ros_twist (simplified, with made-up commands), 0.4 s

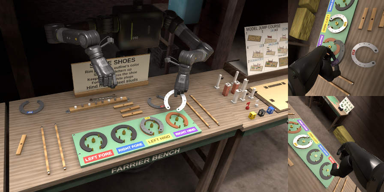R 518 -359 302, 0 0 -100, 94 34 0, 19, tips 17 23 107, 17 71 108, 6 44 74, -10 40 66, -21 39 59. L 455 78 132, -34 27 -90, -71 56 43, 7, tips 17 -32 106, 18 -64 110, 6 -45 63, -10 -43 56, -22 -42 51. Base. Camera 1401 -616 920, -72 37 -59, 40 91 7

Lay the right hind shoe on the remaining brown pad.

right_twist: {linear: {x: 0.000, y: 0.000, z: 0.000}, angular: {x: 0.00, y: 0.00, z: 0.00}}
right_gripper: {position: 0.019}
right_thumb: {thumb_x: 0.000, thumb_y: 0.000, thumb_z: 0.000}
right_index: {index_x: 0.000, index_y: 0.000, index_z: 0.000}
right_middle: {middle_x: 0.000, middle_y: 0.000, middle_z: 0.000}
right_ring: {ring_x: 0.000, ring_y: 0.000, ring_z: 0.000}
right_little: {little_x: 0.000, little_y: 0.000, little_z: 0.000}
left_twist: {linear: {x: 0.108, y: -0.070, z: -0.013}, angular: {x: 0.00, y: 0.00, z: 1.06}}
left_gripper: {position: 0.000}
left_thumb: {thumb_x: 0.000, thumb_y: 0.000, thumb_z: 0.000}
left_index: {index_x: 0.000, index_y: 0.000, index_z: 0.000}
left_middle: {middle_x: 0.000, middle_y: 0.000, middle_z: 0.000}
left_ring: {ring_x: 0.000, ring_y: 0.000, ring_z: 0.000}
left_little: {little_x: 0.000, little_y: 0.000, little_z: 0.000}
cmd_vel: {linear: {x: 0.000, y: 0.000}, angular: {z: 0.000}}
